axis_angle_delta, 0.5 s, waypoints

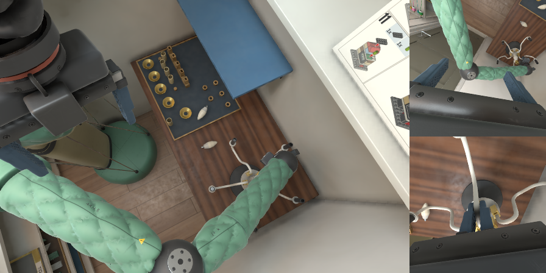R 916 -328 224, 4 3 -100, 65 -76 0, 10. L 464 -317 933, -6 -28 -96, 83 51 -20, 110. Base. Camera 601 -400 1215, 5 24 -97, 99 -11 2

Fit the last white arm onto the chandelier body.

right position: 0.0 0.0 -0.4; rotation: 0.62 -0.73 -0.31 0.1; gripper: 0.0
left position: 0.0 0.1 0.0; rotation: -0.24 -0.82 0.52 0.2
base: 0.0 0.0 0.0
